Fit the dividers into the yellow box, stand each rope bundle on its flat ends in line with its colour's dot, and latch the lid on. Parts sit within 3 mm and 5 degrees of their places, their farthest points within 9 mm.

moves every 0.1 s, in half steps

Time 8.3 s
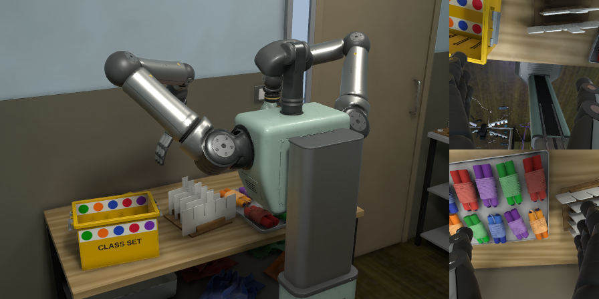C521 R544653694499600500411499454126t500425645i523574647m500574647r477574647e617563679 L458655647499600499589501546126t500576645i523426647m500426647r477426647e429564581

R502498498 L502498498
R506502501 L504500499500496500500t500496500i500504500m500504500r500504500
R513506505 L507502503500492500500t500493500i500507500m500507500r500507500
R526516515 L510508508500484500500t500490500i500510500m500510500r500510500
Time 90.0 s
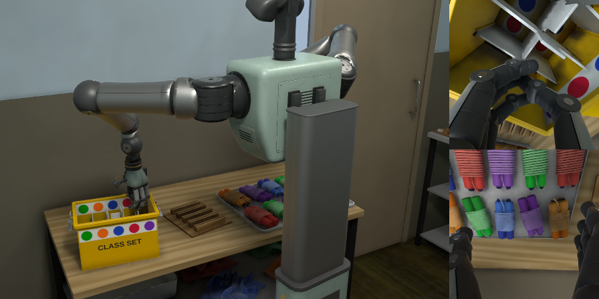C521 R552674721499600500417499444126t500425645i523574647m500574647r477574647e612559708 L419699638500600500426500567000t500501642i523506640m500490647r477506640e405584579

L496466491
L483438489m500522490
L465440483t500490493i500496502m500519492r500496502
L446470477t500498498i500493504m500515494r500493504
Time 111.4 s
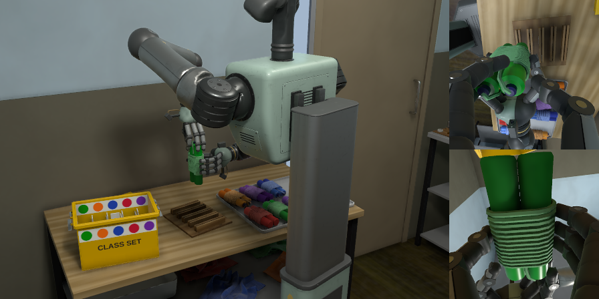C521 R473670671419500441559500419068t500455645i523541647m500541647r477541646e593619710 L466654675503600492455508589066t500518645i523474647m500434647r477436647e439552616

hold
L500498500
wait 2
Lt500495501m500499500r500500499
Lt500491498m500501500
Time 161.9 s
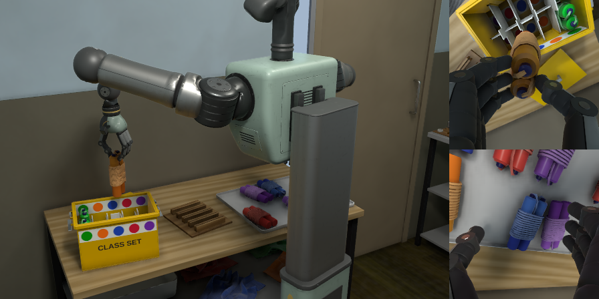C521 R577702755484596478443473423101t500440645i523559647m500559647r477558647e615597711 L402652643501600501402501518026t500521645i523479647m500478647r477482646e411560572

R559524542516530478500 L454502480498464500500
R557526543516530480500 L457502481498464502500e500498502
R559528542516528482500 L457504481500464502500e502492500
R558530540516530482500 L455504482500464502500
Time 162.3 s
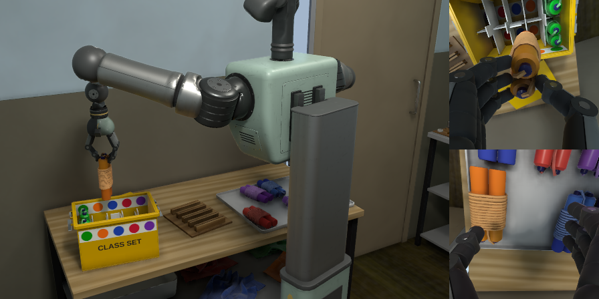C521 R588707764494599490426488434101t500440645i523559647m500559647r477558647e615599711 L394653640500600500400500494026t500521645i523479647m500478647r477482646e410559571

R551532536517528484500 L459508483500466500500
R546532533517526486500 L463510482500468500500t500472487i500518493
R532524522514518489500 L474508485500476502500
R519514512509512494500 L484502491500486502500
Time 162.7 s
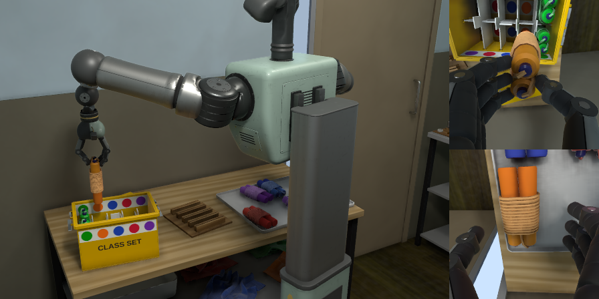C521 R598715772504600502414504449101t500440645i523559647m500559647r477558647e614602710 L385655637500600500405500470026t500522645i523479647m500478647r477482646e410561570

R509506504 L495500495500494500500
hold
L502498498
L501498496500500500500
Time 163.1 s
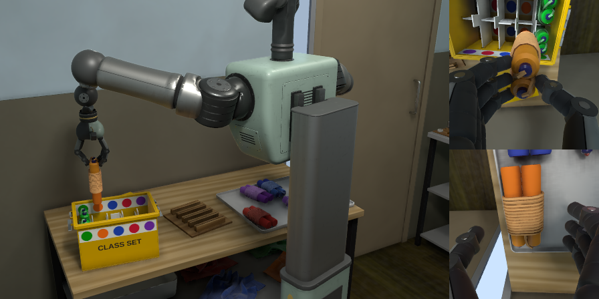C521 R599716773504600502413505451101t500440645i523559647m500559647r477558647e613603710 L385655636500600500405500468026t500522645i523479647m500478647r477482646e410562570

L501498496
hold
hold
R500496498
hold
R499496496
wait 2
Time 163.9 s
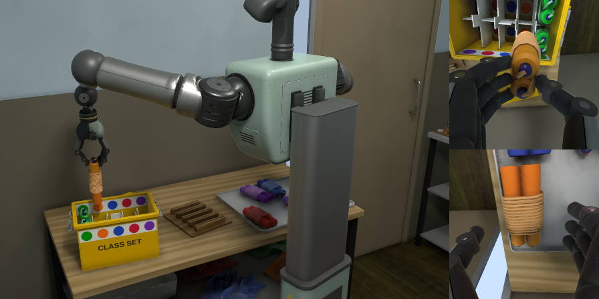C521 R599715773504600502413505451101t500440645i523559647m500559647r477558647e614603710 L385655636500600500405500468026t500522645i523479647m500478647r477482646e410562570

R500504500t500505500i500498500m500497500r500498500 L499508496500498500500
R500514502t500507500i500494500m500494500r500495500 L499522496502496500500
R501528504t500506500i500491500m500491500r500492500 L499544496
R503538505500502498500t500503500i500496500m500496500r500497500 L499562496502498498500
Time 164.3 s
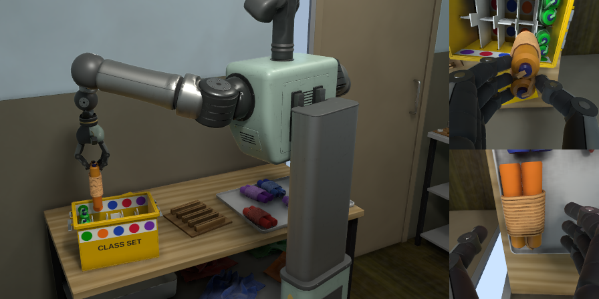C521 R599719774504600502413505451091t500445645i523554647m500553647r477554647e610606711 L385661636500600500406500467026t500522645i523479647m500478647r477482646e409565570

R501544506i500496500m500496500r500497500 L500574498
R500542502502500500500i500497500r500497500 L498578500
R502538498t500502500 L498580500e499542523
R502532498t500504500e454534496 L500578500e502540526
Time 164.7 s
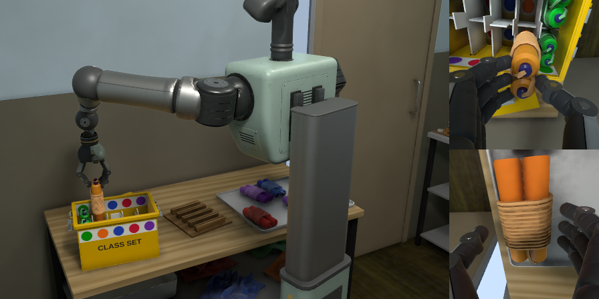C521 R600729775505600502413505451086t500446645i523550647m500550647r477550647e600614711 L384678637501600501406501466026t500522645i523479647m500478647r477482646e408574574

R501528496t500505500i500498500m500497500 L500578498e502540528
R501522496t500501500i500499500m500499500 L500576498
R499514496t500501500 L500570498
R499506496t500507500i500496500m500496500r500496500 L502558498
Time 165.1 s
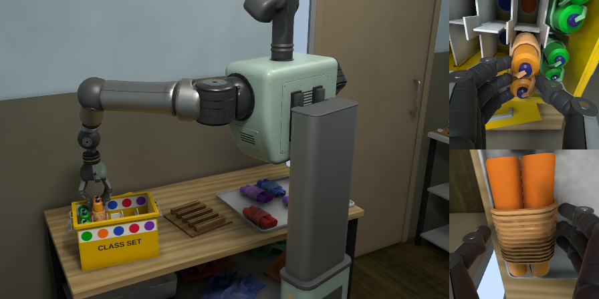C521 R600734775505600502413505451082t500449645i523549647m500549647r477550647e592621709 L384695637501600501406501466026t500522645i523479647m500478647r477482646e409583578

R501500496t500501500i500500499m500501500r500500499 L501538496
Ri500501500m500501500r500500499 L502518498
R503496493i500502500r500501500 L502506498
Rt500498500 L502500498
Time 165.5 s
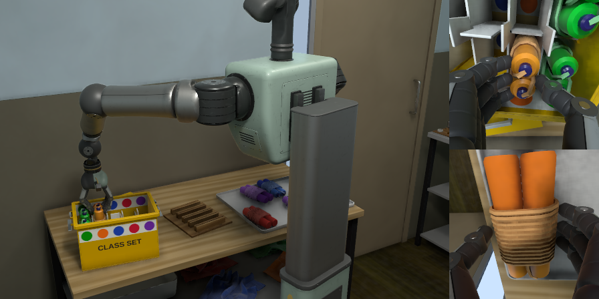C521 R600735776505600503413505451080t500450645i523549647m500549647r477549646e590622709 L384701637501600501406501466026t500522645i523479647m500478647r477482646e410587580

hold
hold
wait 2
R500494492 L502498498
hold
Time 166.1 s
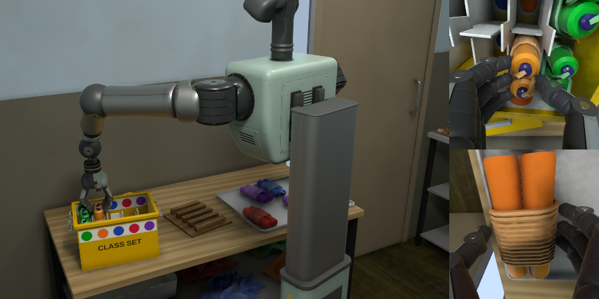C521 R600735775505600503413505451081t500450645i523549647m500549647r477549647e591621709 L384701637501600501406501466026t500522645i523479647m500478647r477482646e410587580

hold
hold
Rt500502500i500498500m500499500r500499500 L502500498
Rt500505500i500495500m500495500r500496500 L502504498502500500500
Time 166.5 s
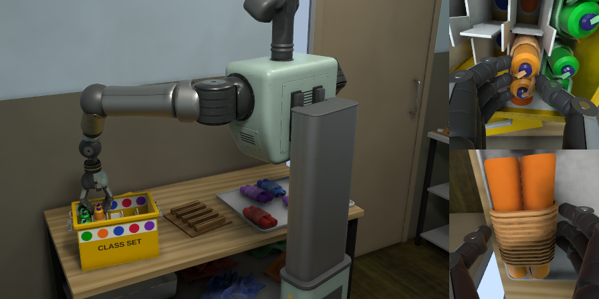C521 R600735775505600503413505451081t500450645i523549647m500549647r477549647e592621709 L384702637501600501406501466026t500522645i523479647m500478647r477482646e410587580

L502510498
Ri500495500m500495500r500496500 L502512498
Ri500495500m500495500r500495500 L502510498
Rt500502500i500495500m500495500r500495500 L502506498
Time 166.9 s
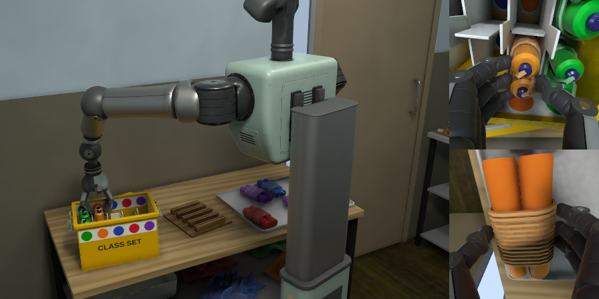C521 R600735775505600503413505451073t500453645i523544647m500544647r477545647e591621709 L384704638501600502406502466026t500522645i523479647m500478647r477482646e410589580

Rt500498500i500501500m500501500r500495500
Rt500504500i500498500m500498500r500498500
Rt500517498i500491499m500492499r500493499
Rt500529495i500484498m500485498r500486498
R501494494t500531494i500483498m500483498r500484498 L499502496t500478491i500514495m500513496r500511496
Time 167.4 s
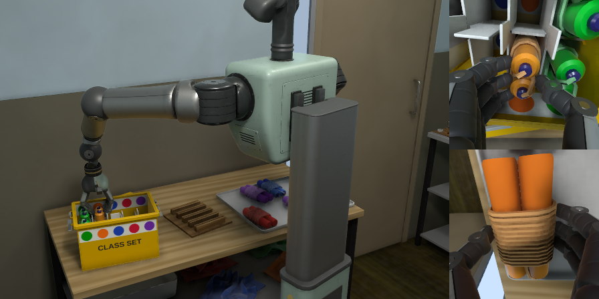C521 R600735775505600503413505451069t500456645i523542646m500542646r477542646e591621709 L384704638501600502406502466026t500522645i523479647m500478646r477482646e410589580

R501488494t500532493i500480498m500481498r500481498 Lt500492498i500505499m500505499r500504499
R501480494 Lt500501500i500499500m500499500r500499500
R496460493498498502500
R487440489497496505500 Lt500501500i500499500m500499500r500499500
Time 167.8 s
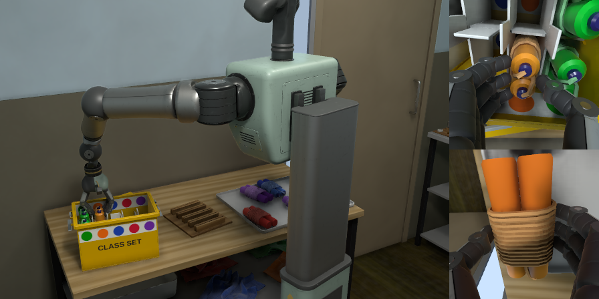C521 R599729775504600502413504450068t500456645i523541647m500542647r477542647e598616710 L384704638501600501406502466030t500524645i523477647m500476647r477480646e410589581

R471430480494490510500 L501498496
R454430469491482514500 L501492496t500502500i500498500m500497500r500497500
R438440461488478519500 L499482496t500503500i500497500
R428448455487474523500 L499470496i500498500
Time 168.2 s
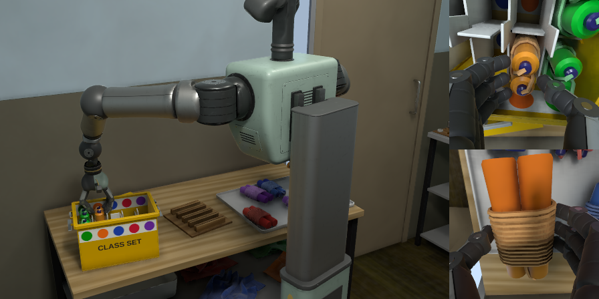C521 R588716768492600495421491439068t500456645i523541647m500541647r477542647e611605711 L384702638501600502406502466034t500526645i523475647m500474647r477478646e410588580

R420454453487474525500 L501460496t500501500i500500499m500501500
R421460452489474525500 L502450498i500501500r500498500
R420462453490474527500 L504436499
R419464451490474527500 L504428501500498500500
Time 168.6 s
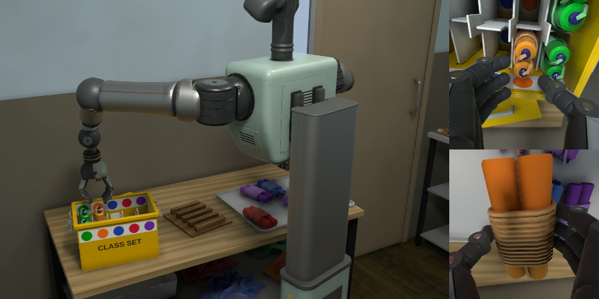C521 R570708759476596484438472426068t500456645i523541647m500541647r477541647e615601710 L385690638501600502406502466034t500526645i523475647m500475647r477476647e409582576

R420466453492476528500 L512426506500496500500r500499500e502458500
R417466451494476530500 L519424510500494500500
R419466451494476530500 L529426518500494500500
R420468453494476530500 L536434525500494500500
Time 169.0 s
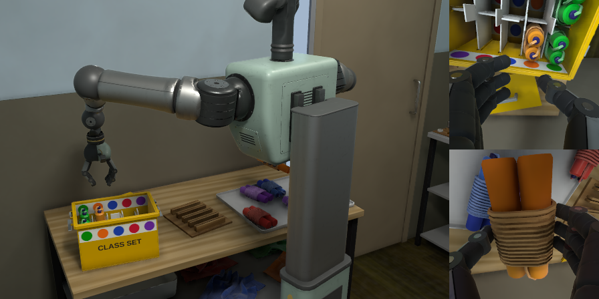C521 R552701748460588474460458418068t500456645i523541647m500541647r477541647e616600710 L389674641500600502408501462034t500526645i523475647m500475647r477476647e409573574

R417470451496476530500 L544440529498494498500
R417470451497478531500e489502505 L546444533498494498500
R417470451499480531500 L549448536500494500500
R417468451499480533500 L553450535500494500500
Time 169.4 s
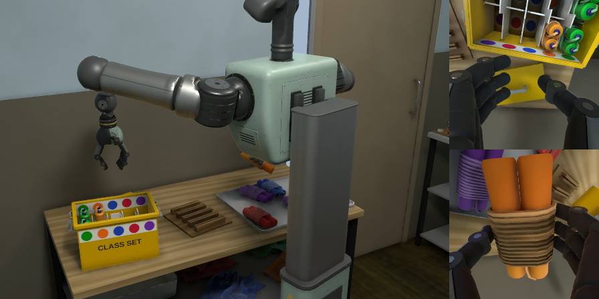C521 R533694738446577465485450414068t500456645i523541647m500541647r477541647e615601710 L399663649500600502409501458034t500526645i523475647m500475647r477476647e411567578

R419470451499480533500 L555454535500494498500
R417470451501480533500 L558458538500494498500e522468544
R417472451504482534500 L556460541500494500500e528460549
R417472451504484534500 L559462542498494500500e529466549
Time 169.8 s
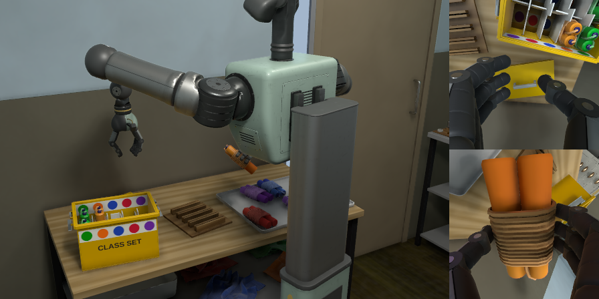C521 R515688728434562457510451413068t500456645i523541647m500541647r477541647e612604710 L412654659500600501411501454034t500526645i523475647m500475647r477476647e415560586

R417472449504486534500 L560466540500494500500e529474549
R417472451504486536500 L559468542500494500500e533472548
R417474449504486536500 L558470540500494500500e533478548
R417474451506488536500 L559470542500494500500e534486550
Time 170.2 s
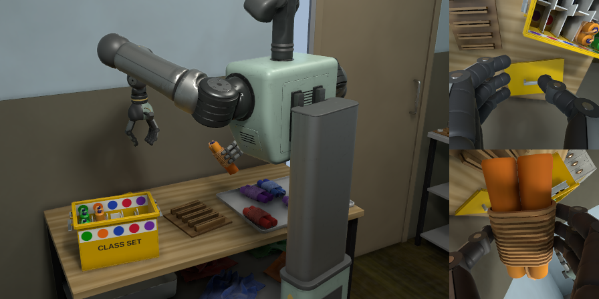C521 R499683719426547452529458414068t500456645i523541647m500541647r477541647e608610710 L423648667500600501413500450034t500526645i523475647m500475647r477476647e421554595

R415474450506490536500 L561474542500494498500e538486551
R417474451506492536500 L561476542500494498500e546478551
R417474449506492536500 L563476543500494500500e548480551
R419474449506494538500 L563478541500494500500
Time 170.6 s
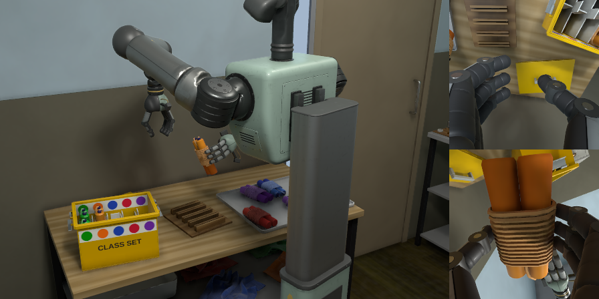C521 R477676707419526447547474416068t500456645i523541647m500541647r477541647e600618709 L438642679500600500416500445034t500526645i523475647m500475647r477476647e430549606

R417476449508494537500 L563482543500494500500
R417476451508496535500 L561488542500494500500e552496550
R417478451508498535500 L555494537500496500500e553490543
R426482453507498531500 L545498529500496500500e543500537
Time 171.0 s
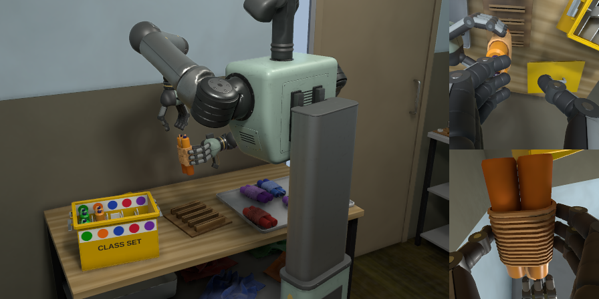C521 R459672697416507445554493416068t500456645i523541647m500541647r477541647e588627706 L450640688499600499419499442034t500526645i523475647m500475647r477475647e441548615

R447484465505500523500 L528500516e526506525
R466490475504500516500 L514500507
R485494489
hold
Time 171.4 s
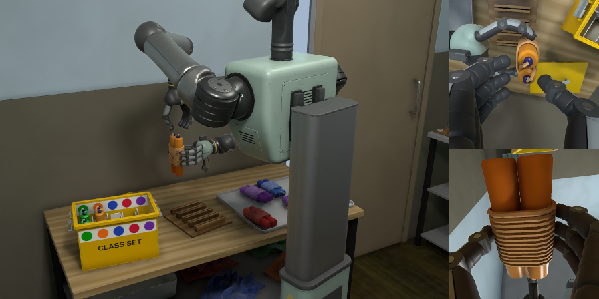C521 R453670693416500445555500416068t500456645i523541647m500541647r477541647e581631704 L453640690500600499419499441034t500526645i523475647m500475647r477475647e445548618

hold
hold
R501498496
hold
R499500496
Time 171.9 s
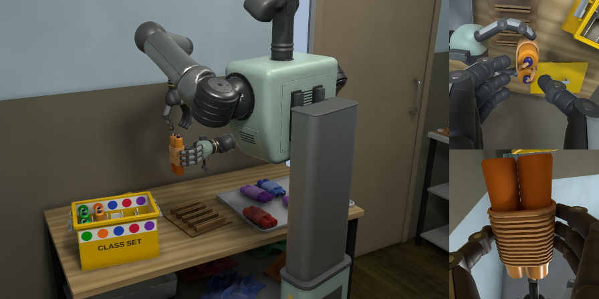C521 R453670693416500445555500416068t500456645i523541647m500541647r477541647e581631704 L453640690500600499419499441034t500526645i523475647m500475647r477475647e444548618

L501500494
R502498498
hold
hold
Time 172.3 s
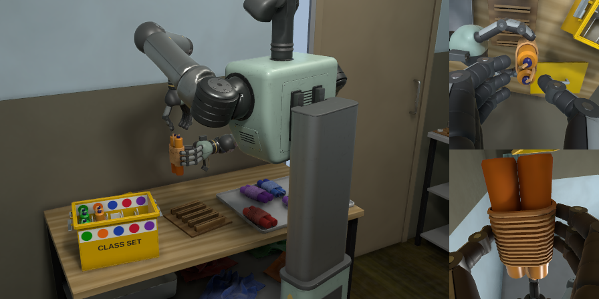C521 R453670693416500445555500416068t500456645i523541647m500541647r477541647e581631704 L453640690500600499419499441034t500526645i523475647m500475647r477475647e444548618

L499498496t500501500i500499500m500499500r500499500
R499498496 L497500497500498500500t500505500i500495500m500495500r500495500
L494512493500496502500t500507500i500493500m500493500r500493500
L492526492500494502500
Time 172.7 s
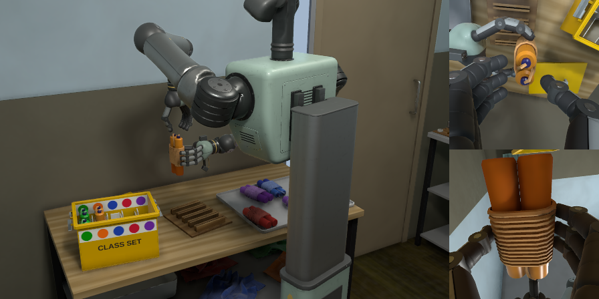C521 R453670693416500445555500416068t500456645i523541647m500541647r477541647e581631704 L453643690499600499420499440043t500531645i523471647m500470647r477471647e444549618

L492536494m500497500
L495538495500498500500
L499532496
L501522496
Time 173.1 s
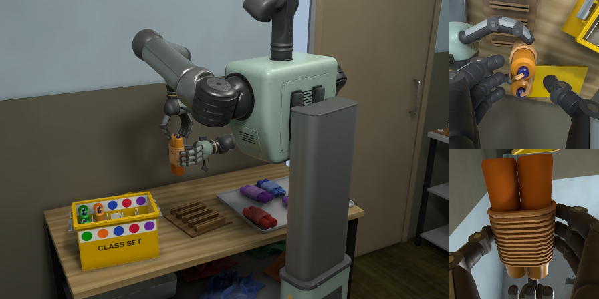C521 R453670693416500445555500416068t500456645i523541647m500541647r477541647e581631704 L452650690499600499421499438047t500533645i523469647m500469647r477469647e442554619

L501510496
hold
hold
hold
L499502496t500496500i500504500m500504500r500504500
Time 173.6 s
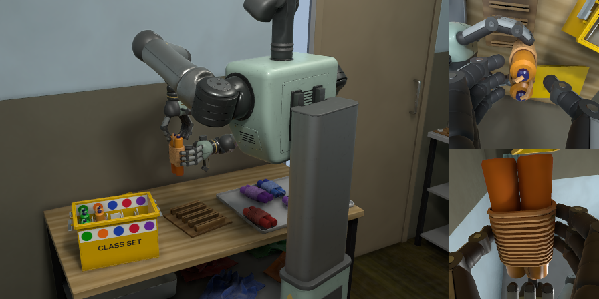C521 R453670693416500445555500416068t500456645i523541647m500541647r477541647e581631704 L452651690499600499421499439047t500533645i523468647m500469647r477468647e442555620

L499504496t500494500i500506500m500505500r500505500
L501504496m500505500r500505500
L501504496t500494500i500506500m500505500r500505500
Lt500494500i500506500m500505500r500505500
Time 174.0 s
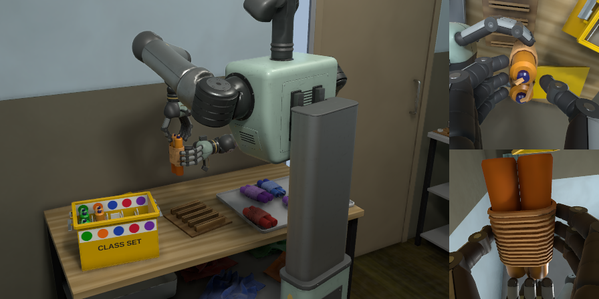C521 R453670693416500445555500416068t500456645i523541647m500541647r477541647e581631704 L452652690499600499421499439036t500528645i523474647m500474647r477474647e442555620

Lt500494500i500506500m500505500r500505500
Lt500494500i500506500m500506500r500505500
Lt500494500i500506500m500500499r500502500
Lt500499500i500506500r500500499
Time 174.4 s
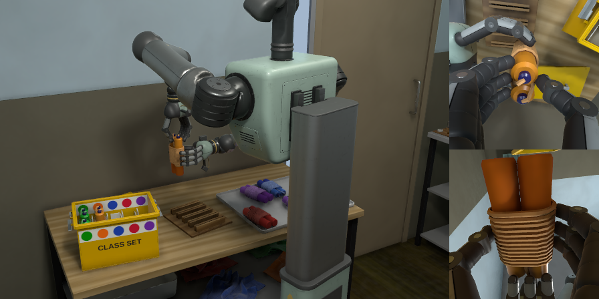C521 R453670693416500445555500416068t500456645i523541647m500541647r477541647e581631704 L452652690499600499421499439029t500523646i523480647m500476647r477477647e442555620

Lt500488496i500505498m500507498r500506498
Lt500478490i500511495m500514496r500513496
Lt500476489i500512495m500515496r500513496
Rt500525496i500486499m500486499r500487499 Lt500479491i500511496m500513497r500512497
Rt500509500i500495500m500495500r500495500
Rt500499500i500501500m500501500r500501500
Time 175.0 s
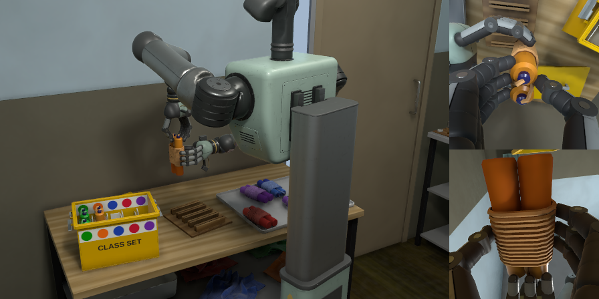C521 R453670693416500445555500416069t500455645i523542647m500542647r477542647e581631704 L452652690499600499421499439026t500521645i523481647m500478647r477478646e442555620

hold
Ri500501500m500501500r500501500
Rt500499500m500501500r500501500
Rt500498500i500503500m500503500r500503500
Rt500494500i500507500m500507500r500507500
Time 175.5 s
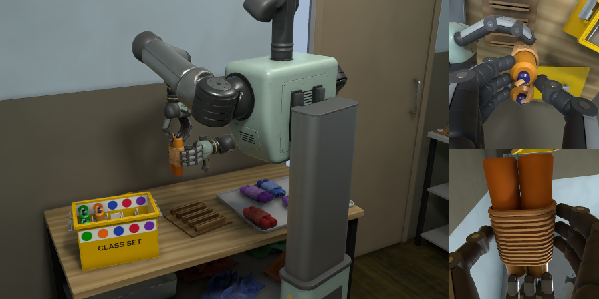C521 R453670693416500445555500416075t500452645i523545647m500545647r477545647e581631704 L452653690499600499421499439026t500521645i523481647m500478647r477478647e442555620

Rt500491500i500511500m500509500r500509500
Rt500489500i500511500m500511500r500511500
Rt500490500i500510500m500510500r500510500
hold
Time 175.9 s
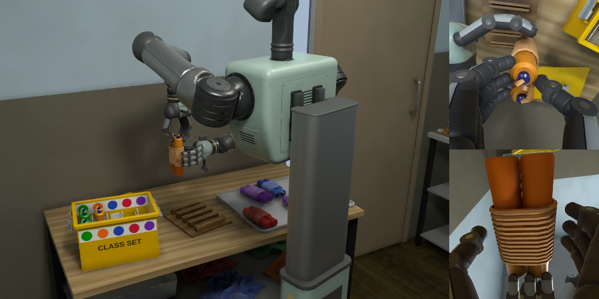C521 R453670693416500445555500416097t500442645i523557647m500557647r477557647e581631704 L452653690499600499421499439026t500521645i523481647m500478647r477478647e442555620

hold
hold
hold
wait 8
R502498498
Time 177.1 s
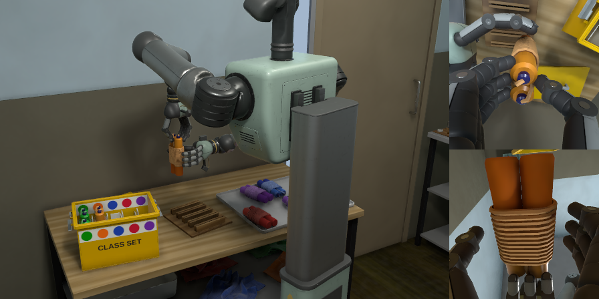C521 R453670693416500445555500416102t500439645i523559647m500559647r477559647e581631704 L452653690499600499421499439026t500521645i523481647m500478647r477478647e442555620

R506498501
R521498510 L499496494
R535498519 L493496489
R547500526498500492500 L484492475500502500500
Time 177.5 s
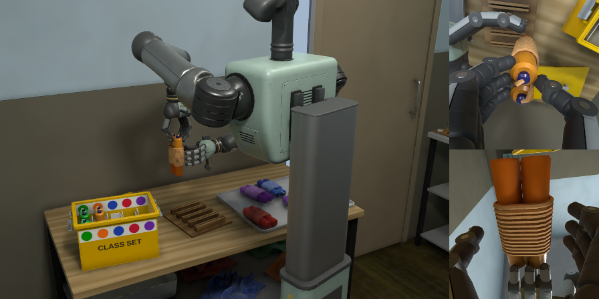C521 R456670695416500445555500416102t500439645i523559647m500559647r477559647e584630704 L451652689499600499421499439026t500521645i523481647m500478647r477478647e441555619

R555504533496500484500 L470490460500506500500
R557506532495502477500 L457490444500508500500e464482457
R557512532492502467500 L448490432500508500500
R557514532492504463500 L445492428500508500500t500477490i500512495m500514495r500514495
